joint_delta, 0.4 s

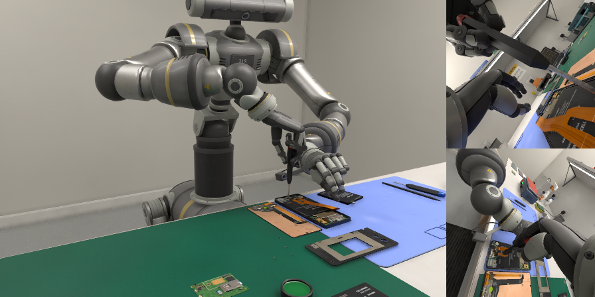R joints 95 52 -75 99 93 -52 -27, 671 -141 103, 8 5 -99, 41 91 8, 1, tips 14 32 104, 21 47 106, 5 45 105, -8 36 47, -19 35 43. L joints 78 11 -82 76 -43 -46 83, 780 -107 55, 82 -10 -57, -48 43 -77, 19, tips 13 -24 104, 20 -55 105, 6 -55 105, -8 -34 56, -18 -32 50. Torso joints 165. Camera 1250 -619 298, -86 46 -23, 48 88 0

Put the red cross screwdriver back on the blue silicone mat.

R499498499500497502503499t501510496i498492497m500496498r500500500l500500500 L500500500500500500500501t500501500i501500500m500500500r500500500l500500500
